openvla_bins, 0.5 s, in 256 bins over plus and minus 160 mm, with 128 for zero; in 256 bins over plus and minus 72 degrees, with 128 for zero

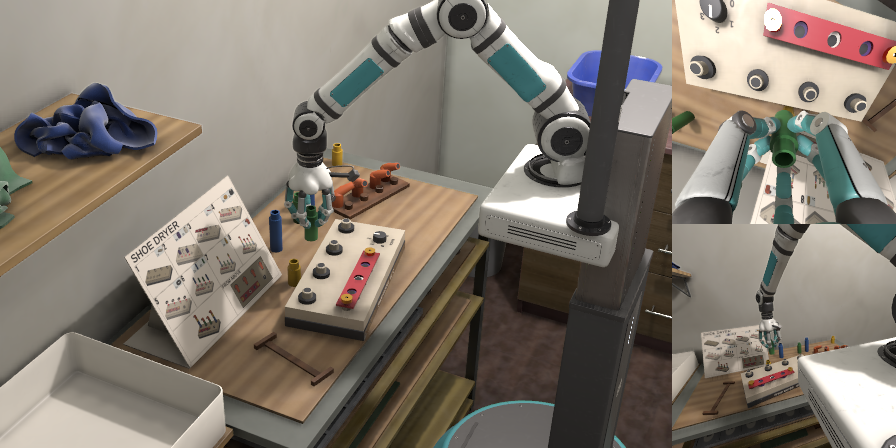R -58 -14 2250, 0 84 54, -85 28 -45, 26, tips 0 -21 147, 20 -7 146, 12 17 146, -13 17 146, -20 -6 146. Base. Camera 1370, 0 -85 -53

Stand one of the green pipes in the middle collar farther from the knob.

144 168 109 128 128 128 18 128 127 129 129 127 129 129 129 129 127 130 129 127 127 129 128 128 128
